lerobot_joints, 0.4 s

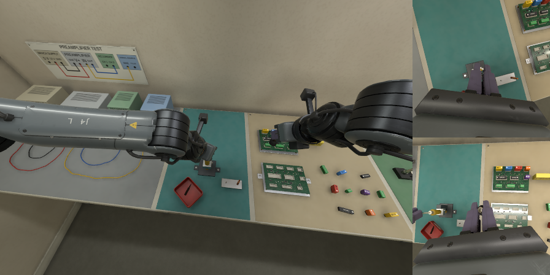R joints 137 41 -126 117 -57 2 -28, 547 -193 270, 51 10 -85, 20 -98 0, 11. L joints 116 25 -112 115 -57 -13 -25, 522 34 184, 49 -22 -84, -40 -91 0, 8. Torso joints 471. Camera 232 8 664, 58 6 -81, 11 -99 0
{"right_j1.pos": 137.3, "right_j2.pos": 41.2, "right_j3.pos": -126.0, "right_j4.pos": 116.8, "right_j5.pos": -56.5, "right_j6.pos": 2.0, "right_j7.pos": -28.4, "right_grip.pos": 12, "left_j1.pos": 116.0, "left_j2.pos": 24.9, "left_j3.pos": -111.9, "left_j4.pos": 114.8, "left_j5.pos": -57.1, "left_j6.pos": -12.6, "left_j7.pos": -24.9, "left_grip.pos": 8, "t1.pos": 470.7}

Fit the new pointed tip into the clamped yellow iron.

{"right_j1.pos": 137.3, "right_j2.pos": 41.2, "right_j3.pos": -126.0, "right_j4.pos": 116.8, "right_j5.pos": -56.6, "right_j6.pos": 2.0, "right_j7.pos": -28.4, "right_grip.pos": 0, "left_j1.pos": 114.8, "left_j2.pos": 24.7, "left_j3.pos": -112.5, "left_j4.pos": 114.8, "left_j5.pos": -56.3, "left_j6.pos": -13.9, "left_j7.pos": -25.3, "left_grip.pos": 0, "t1.pos": 470.7}
